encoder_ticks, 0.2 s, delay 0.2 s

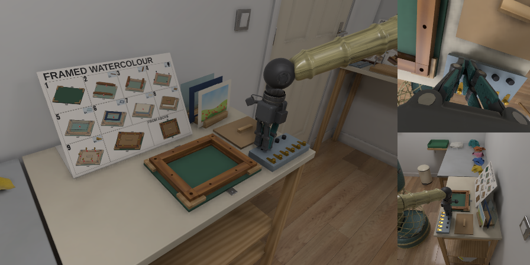R joints 113 57 50 112 94 66 -128, 675 -324 851, 0 0 -100, -4 -100 0, 9. Torso joints 625. Camera 289 323 1316, 63 -58 -52, -65 -76 5
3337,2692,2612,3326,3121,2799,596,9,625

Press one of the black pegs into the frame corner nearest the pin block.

3360,2661,2643,3366,3144,2827,660,0,626
